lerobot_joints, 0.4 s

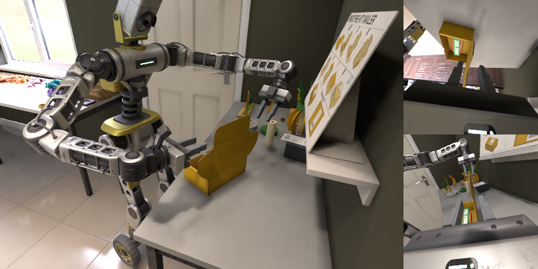R joints 44 55 -49 81 153 -60 89, 512 -191 1061, 22 97 -7, 98 -22 0, 36. L joints 83 24 -72 39 112 -93 -86, 586 151 1049, -13 -60 -79, 98 -21 0, 35. Torso joints 467. Base. Camera 855 -672 1407, -50 73 -47, 82 57 2
{"right_j1.pos": 44.1, "right_j2.pos": 55.4, "right_j3.pos": -48.6, "right_j4.pos": 80.6, "right_j5.pos": 152.9, "right_j6.pos": -60.5, "right_j7.pos": 89.4, "right_grip.pos": 33, "left_j1.pos": 83.5, "left_j2.pos": 23.6, "left_j3.pos": -72.0, "left_j4.pos": 38.6, "left_j5.pos": 112.3, "left_j6.pos": -93.0, "left_j7.pos": -86.2, "left_grip.pos": 32, "t1.pos": 466.8, "forward.pos": 0.0, "left.pos": 0.0, "turn_left.pos": 0.0}

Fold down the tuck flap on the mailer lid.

{"right_j1.pos": 42.9, "right_j2.pos": 48.6, "right_j3.pos": -44.7, "right_j4.pos": 80.3, "right_j5.pos": 145.4, "right_j6.pos": -58.6, "right_j7.pos": 94.0, "right_grip.pos": 25, "left_j1.pos": 80.4, "left_j2.pos": 21.9, "left_j3.pos": -72.6, "left_j4.pos": 39.9, "left_j5.pos": 111.8, "left_j6.pos": -89.4, "left_j7.pos": -85.3, "left_grip.pos": 23, "t1.pos": 467.6, "forward.pos": 0.0, "left.pos": 0.0, "turn_left.pos": 0.0}
